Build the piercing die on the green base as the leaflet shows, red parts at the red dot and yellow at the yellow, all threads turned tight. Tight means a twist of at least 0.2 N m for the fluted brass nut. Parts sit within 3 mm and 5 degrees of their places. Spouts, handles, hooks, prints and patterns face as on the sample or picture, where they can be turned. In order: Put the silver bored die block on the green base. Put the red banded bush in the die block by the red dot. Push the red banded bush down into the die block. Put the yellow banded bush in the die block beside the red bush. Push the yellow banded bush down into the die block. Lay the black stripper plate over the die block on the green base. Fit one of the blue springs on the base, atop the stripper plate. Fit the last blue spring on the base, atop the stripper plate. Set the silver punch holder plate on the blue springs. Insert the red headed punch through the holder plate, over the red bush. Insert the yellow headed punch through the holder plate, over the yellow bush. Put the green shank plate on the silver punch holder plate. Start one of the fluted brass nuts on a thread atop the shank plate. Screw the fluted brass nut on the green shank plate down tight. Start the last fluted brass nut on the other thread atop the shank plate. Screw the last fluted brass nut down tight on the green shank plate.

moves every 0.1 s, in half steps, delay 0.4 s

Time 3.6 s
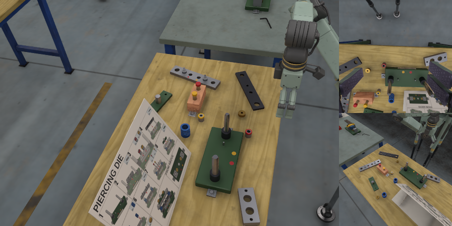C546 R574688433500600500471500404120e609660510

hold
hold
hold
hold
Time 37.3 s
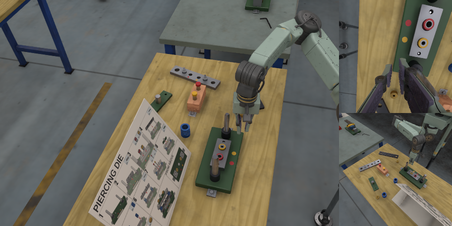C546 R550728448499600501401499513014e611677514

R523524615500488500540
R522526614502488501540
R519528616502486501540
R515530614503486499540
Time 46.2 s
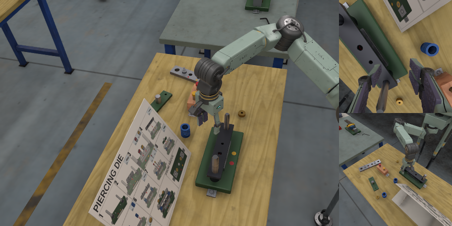C546 R518727451500600499441501581058e591674503

R441538505502554501500
R458532497502538501500
R474524495501520503500
R489514495499508502500
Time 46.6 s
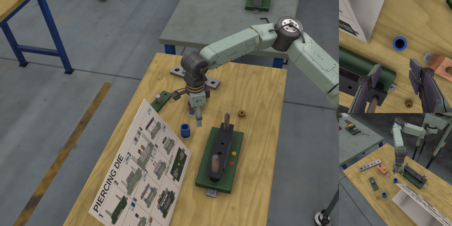C546 R506731464500600500491500600058e588675501

R496506498
hold
hold
R501512498
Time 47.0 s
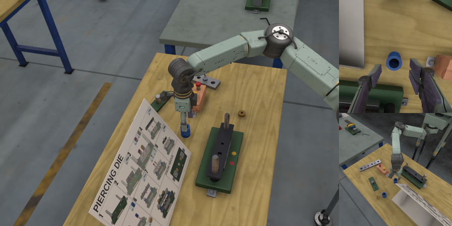C546 R497738465501600500520499598058e581678497

R499524497501500503500
R499532497
R500530500502500501460
R500524500500500500460
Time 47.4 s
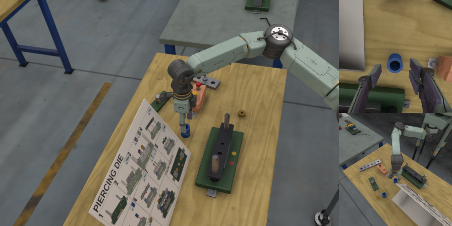C546 R497739465500600500521500598058e581678497

R500518500500500500460
R500510500500500500460
R500502500500500500460
R500500500500500500463
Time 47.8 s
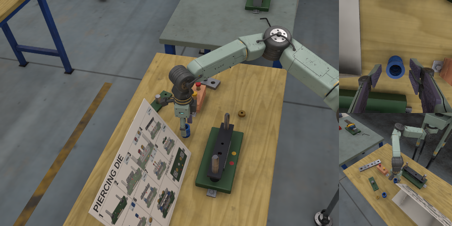C546 R497745464499600501521499598055e581680498

hold
hold
hold
R500482500
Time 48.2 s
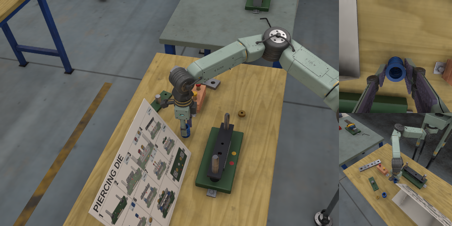C546 R497747464499600501521500598036e581681498

R503460499
R510430498
R518408495500504500500
R533400490500506500500
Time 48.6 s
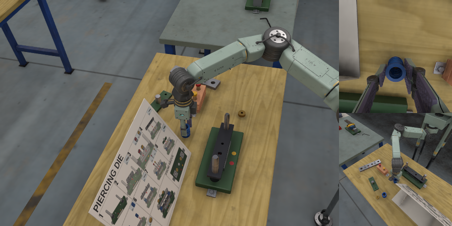C546 R497747464500600501521499598036e581681498

R550402485500506500500e532472512
R565410481500506500500e539480520
R575416478500506500500
R585424476500506500500
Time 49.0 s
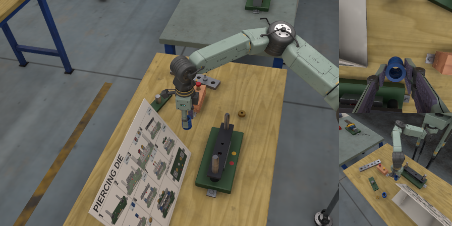C546 R499731464499600501523500597036e583675497

R588436473499506497500e548486521
R591450472499506497500e544500524
R586468474
R567490482501504498500
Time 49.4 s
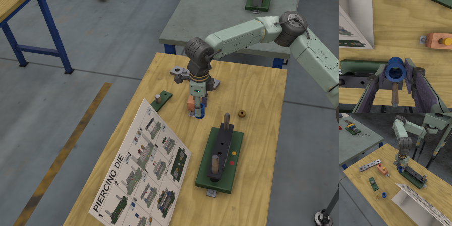C546 R513713460498600501527499596036e592668500

R545504487
R518510493
R505504498498500499500
hold
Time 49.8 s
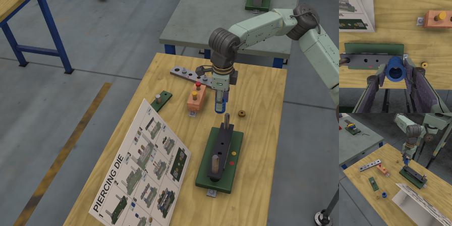C546 R531704454498600501530500595036e602665505

hold
R500510500
R502520501
R502522501
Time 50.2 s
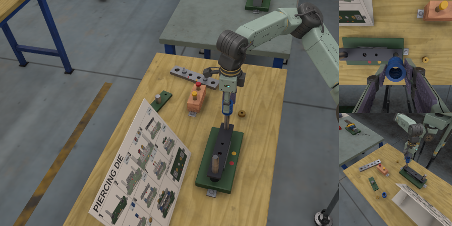C546 R535706453499600501531500595036e605665506

R502520501
R500526500
R499536502
R500552500
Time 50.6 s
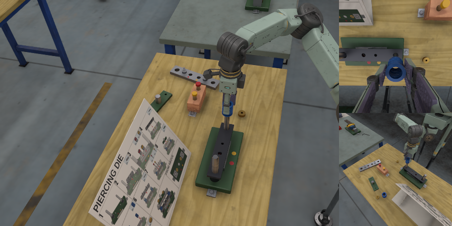C546 R535708453499600501531500595036e606666507

R500566500
R502564501
R502554501
R500536500
